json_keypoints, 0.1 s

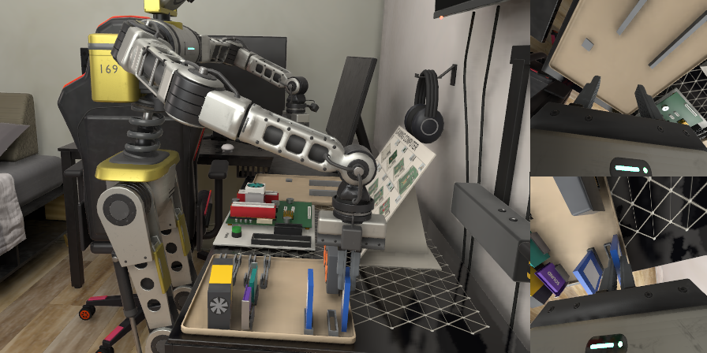R 487 -478 843, -1 0 -100, 100 -7 -1, 8. L 381 392 911, 0 0 -100, 47 -88 0, 62. Base. Camera 392 -1267 1228, -6 97 -25, 100 7 2
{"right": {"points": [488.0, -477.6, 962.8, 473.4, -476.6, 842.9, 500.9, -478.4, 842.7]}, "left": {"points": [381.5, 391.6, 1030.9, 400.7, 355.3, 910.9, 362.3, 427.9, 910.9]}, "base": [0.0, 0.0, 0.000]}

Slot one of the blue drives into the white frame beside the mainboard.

{"right": {"points": [487.9, -477.5, 965.8, 477.0, -476.8, 845.8, 497.3, -478.2, 845.7]}, "left": {"points": [381.5, 391.5, 1031.1, 400.7, 355.2, 911.1, 362.3, 427.8, 911.1]}, "base": [-0.1, -0.1, 0.000]}
